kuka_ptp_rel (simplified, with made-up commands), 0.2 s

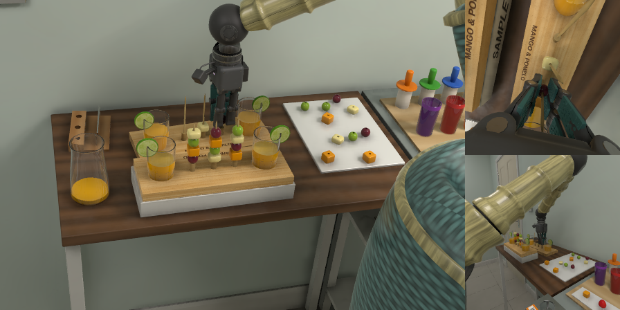R joints 129 22 44 99 -54 -61 -21, 756 -67 71, 0 0 -100, 96 -29 0, 14. Torso joints 539. Base. Camera -300 770 955, 62 -51 -59, -60 -80 7

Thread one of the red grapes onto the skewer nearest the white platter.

PTP_REL {A1 -0.65, A2 -0.15, A3 -0.34, A4 0.22, A5 -0.58, A6 0.87, A7 0.36}
GRIP(9.0)
